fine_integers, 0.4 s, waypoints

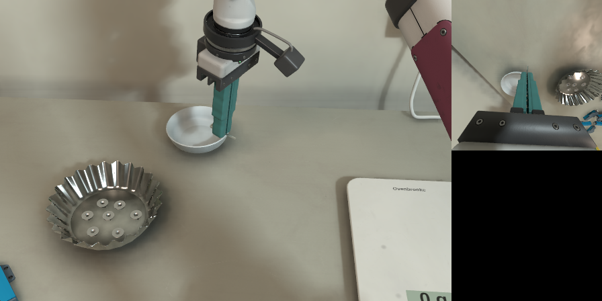R 457 252 81, 6 11 -99, -84 55 1, 1. Camera -134 188 578, 73 8 -68, 8 -100 -2
45703,25243,8056,-14454,26671,993,124

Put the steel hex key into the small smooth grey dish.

50554,29662,6256,-14467,26504,1020,10
